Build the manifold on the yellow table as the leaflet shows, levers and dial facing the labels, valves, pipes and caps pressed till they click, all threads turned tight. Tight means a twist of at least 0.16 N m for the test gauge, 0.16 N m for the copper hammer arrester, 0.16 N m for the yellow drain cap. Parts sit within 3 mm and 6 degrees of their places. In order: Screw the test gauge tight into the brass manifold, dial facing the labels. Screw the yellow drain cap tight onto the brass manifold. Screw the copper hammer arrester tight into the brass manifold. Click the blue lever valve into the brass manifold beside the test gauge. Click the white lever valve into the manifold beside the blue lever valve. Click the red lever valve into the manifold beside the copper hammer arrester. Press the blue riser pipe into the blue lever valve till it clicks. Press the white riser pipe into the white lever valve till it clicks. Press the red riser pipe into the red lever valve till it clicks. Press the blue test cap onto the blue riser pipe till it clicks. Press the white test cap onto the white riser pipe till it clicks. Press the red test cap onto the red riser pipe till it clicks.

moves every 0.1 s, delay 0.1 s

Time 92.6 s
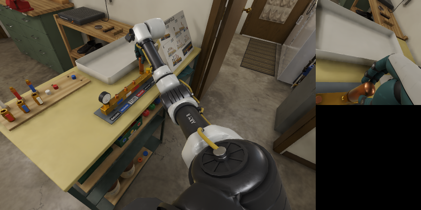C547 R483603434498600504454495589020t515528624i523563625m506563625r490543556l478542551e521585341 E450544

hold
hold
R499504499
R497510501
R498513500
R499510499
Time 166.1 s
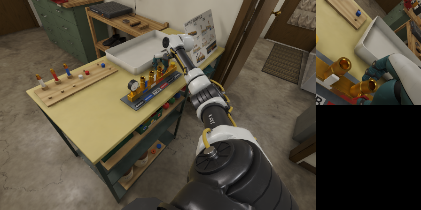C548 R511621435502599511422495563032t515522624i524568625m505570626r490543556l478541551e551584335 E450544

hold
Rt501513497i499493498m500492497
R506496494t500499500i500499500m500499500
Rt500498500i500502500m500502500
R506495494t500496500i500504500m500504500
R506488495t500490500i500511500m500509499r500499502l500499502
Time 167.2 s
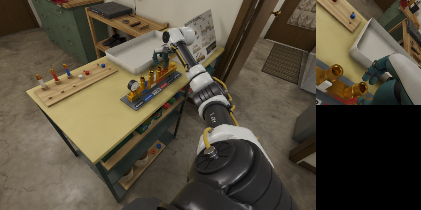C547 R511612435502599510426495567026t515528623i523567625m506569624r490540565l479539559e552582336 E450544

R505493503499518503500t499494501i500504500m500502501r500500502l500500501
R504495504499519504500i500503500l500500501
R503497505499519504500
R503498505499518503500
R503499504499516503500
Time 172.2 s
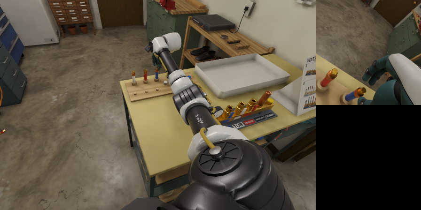C547 R505619444498600507465493594030t515525624i524569625m506569625r490541566l478539559e531586341 E450544

R500504498500500500500
hold
Rt500504500i500496500m500496500
hold
Rm500496500
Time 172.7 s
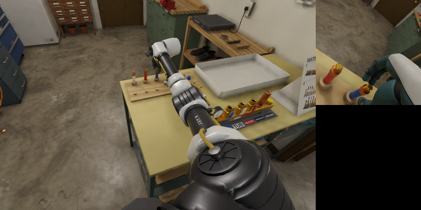C547 R505624444498600507465493594028t515525624i524569625m506569625r490540566l478539559e531587340 E450544

Rt500503500i500496500m500496500
Rm500496500
Rt500503500i500496500m500496500
Rt500503500i500496500m500496500
Rt500503500i500496500m500496500
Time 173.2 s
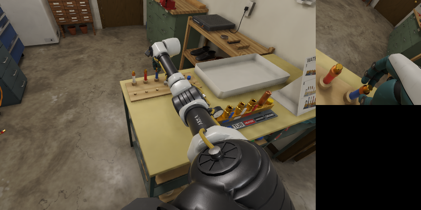C547 R505624444498600507465493594017t515530624i524562625m506562625r490540566l478539559e531587340 E450544

Rt500498500i500496500m501500500
Ri500496500m500501500
Rt500503499i499500500m500498499
Rt501510498i499498499m500495498r500500498l501500498
R501496498r500500497
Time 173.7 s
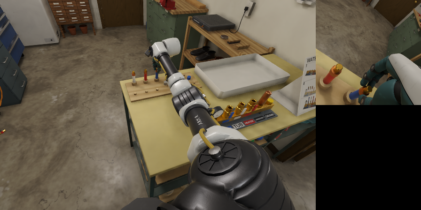C547 R505624444498600507465493594015t515529624i524558625m506561625r490540566l478539559e531587340 E450544

R501487498t501509498i500496498m500495498l501500497
R500476498i499495498r500500497
R500464498r500500497l500500498
R500457499i499496499r500500497l500500498
R499450501m499495498r500500497l500500498
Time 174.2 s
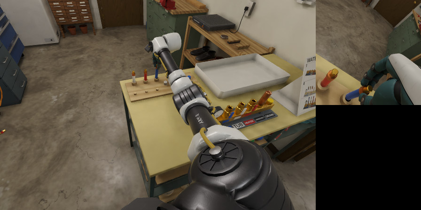C547 R505616444498600507465493594012t515532624i523558625m507560625r490540562l479539556e531585341 E450544

R498449502
R497453503r500501497l500501498
R497461502
R498477500
R500489499500501500500t500509498r499501498l500501498
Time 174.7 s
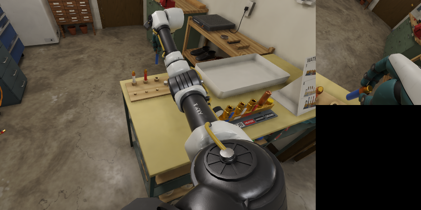C547 R504594446497600507465493594012t515532624i523558625m506559625r491541558l479540553e525573346 E450544

hold
hold
hold
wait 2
R499497497
R499496497
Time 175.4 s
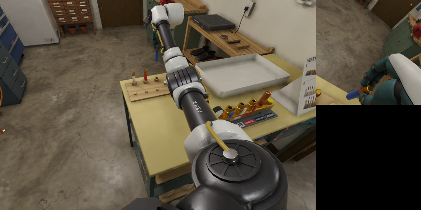C547 R504591447498600507466493594012t515532624i523558625m506559625r490542556l478541551e524572346 E450544

hold
hold
hold
B500501499
B497505492
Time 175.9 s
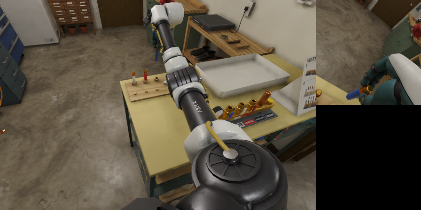C547 R504591447498600507466493594012t515532624i523558625m506559625r490542556l478541551e524571346 E450544

B493514479
B488526464
B484536450
B480544439
B478550430
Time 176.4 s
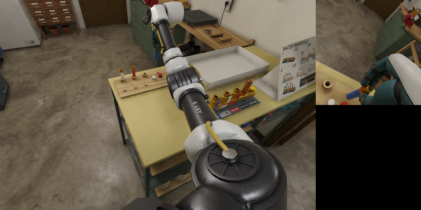C547 R503591445498600507466493594012t515532624i523558625m506559625r490542556l478541551e522572347 E450544

R501500498 B477555424
B477556422
Rt500510497m500494498r500501500l500501500 B480556423
R516489485t500509497i500497499m500495498 B479551430
R511494488 B480542440
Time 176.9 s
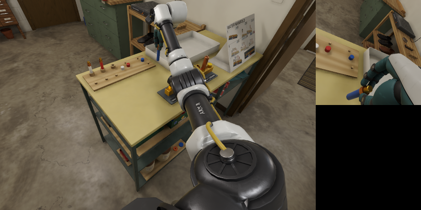C547 R508591443498600506466494594012t514532624i523558625m506559625r490542556l478542551e530574345 E450544

R503504496r500501500 B484533452
B489522467
B494512481
hold
hold
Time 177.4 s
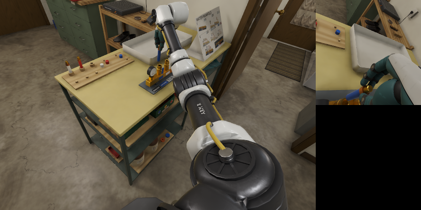C547 R508591444498600506466493594012t514532624i524558625m506560625r490543556l478542551e535574343 E450544

hold
R503499493
hold
R504499493500501501500
hold
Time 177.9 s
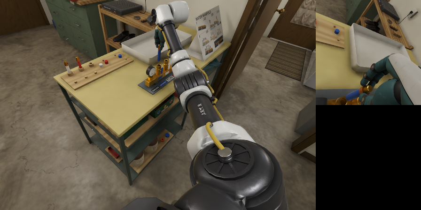C547 R508591443498600506466493594012t514532624i524558625m506560625r490543556l478542551e535575341 E450544

hold
hold
hold
R505506492
R507512490
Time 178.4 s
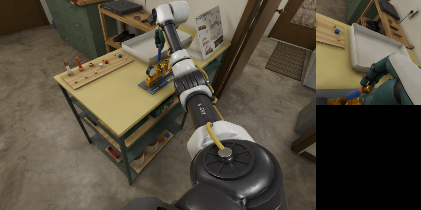C547 R508591443498600506466494594012t514532624i524558625m506560625r490543556l478542551e535574341 E450544

R507515491
R506512494
R504511495
R504511495
hold
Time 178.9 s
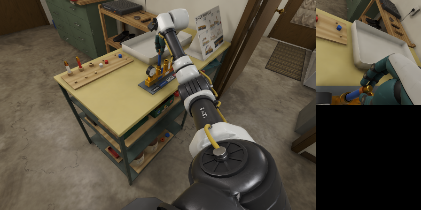C547 R509597441498600506466494594012t514532624i524558625m506560625r490543556l478542551e539578340 E450544

R504503495
hold
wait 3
R505501496
hold
hold
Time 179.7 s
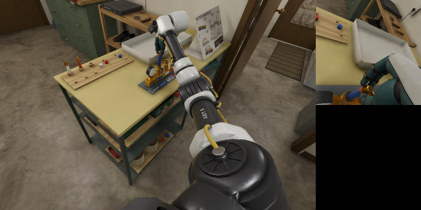C547 R509599441498600506466494594012t514532624i524558625m506560625r490543556l478542551e540579340 E450544

hold
R504502495t501511497i499496499m500493497
R503504495t502517494i498493497m499490495
R503505496t502519494
R504505496i499492497m499489495
R504507496t502519494
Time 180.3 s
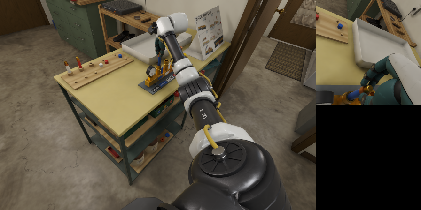C547 R509600442498600506466494594011t515533624i523558625m505559625r490543556l478542551e539580339 E450544

R504510495
R504512495
R505515494t502521492i498492497m500487494
R505519495t502523491i497491497m500486494
R505522495t503526489i497489496
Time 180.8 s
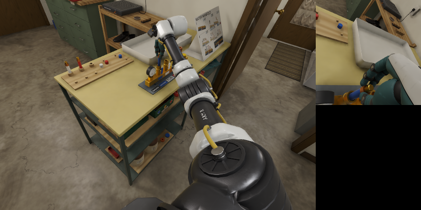C547 R509602443497600507466492594009t515534624i524556624m505559625r490543556l478542551e540581340 E450544

hold
R505518496
R505517496
hold
hold
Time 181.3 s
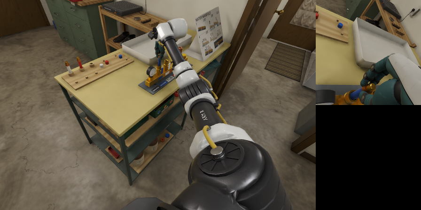C547 R509604444497600508466492594008t516535623i524556624m505559624r490543556l478542551e540581340 E450544

R505507494
R505499494
R505497494
hold
hold
hold
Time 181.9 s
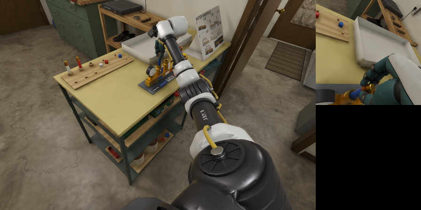C547 R509603442497600506466494594008t516535623i524557625m505559625r490543556l478542551e540581339 E450544

Rt501518494i498492497m501489495
Rt500509498i499496499m501494498
R504498495t500501500i500499500m499500500
Rt500499499i500502500m499502500
Rt500497499i500504499m499504499
R504493495t500492500i500510500m500509500r500499502l500499501
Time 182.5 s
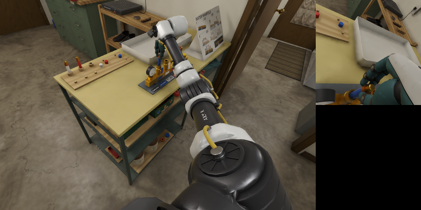C547 R509603441498600506466494594012t516533624i524558625m504561626r490543556l478542551e540581339 E450544

R505483495t499491501i500511500m501509500r500500504l501498504
R502475495t499494501i500507501m502505500r500499504l500499503
R498473494r500497504l501498505
R496479493501500501500m501499500r500498504l500500503
R499489494r500499505l500500503
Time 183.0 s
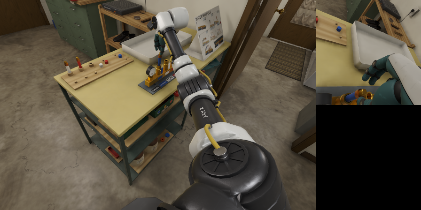C547 R508594441498600506466494594031t515524624i524569626m506570625r490541561l478540555e538578340 E450544

Rl500500502
hold
Rr500500501
Rl501500501
hold
